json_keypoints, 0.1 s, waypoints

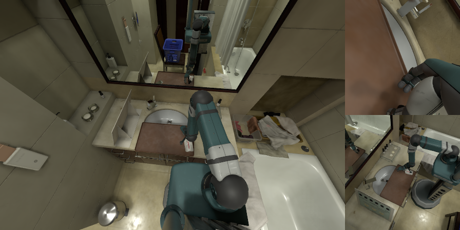R 489 142 808, 16 -15 -97, 84 54 6, 44, tips 15 17 124, 21 76 125, 4 77 125. Base. Head 8 55. Camera 12 183 1755, 57 8 -82, 14 -99 0
{"arm": {"points": [469.3, 159.7, 925.4, 462.0, 124.3, 806.5, 516.1, 159.1, 810.3], "thumb": [15.3, 17.2, 124.0], "index": [21.0, 76.4, 125.4], "middle": [4.3, 76.7, 125.4]}, "base": [0.0, 0.0, 0.000], "head": [0.140, 0.959]}

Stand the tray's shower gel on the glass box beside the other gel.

{"arm": {"points": [470.5, 160.0, 924.7, 462.1, 124.3, 806.0, 516.0, 159.2, 809.1], "thumb": [16.4, 17.0, 124.2], "index": [20.9, 75.5, 125.4], "middle": [4.3, 76.9, 125.5]}, "base": [-0.2, 0.0, 0.000], "head": [0.140, 0.957]}
